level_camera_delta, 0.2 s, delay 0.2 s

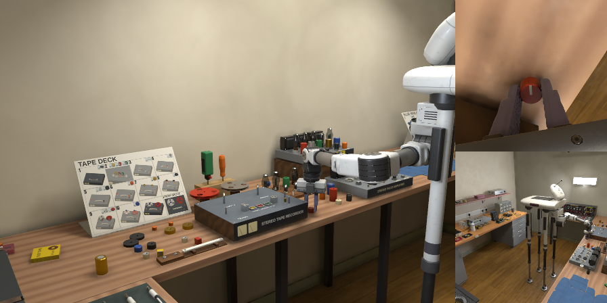R 324 583 1591, -1 100 0, 94 1 -33, 24. Base. Camera 610, -1 21 98, 100 3 0

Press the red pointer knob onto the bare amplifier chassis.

R547443530500476500476 B500500500
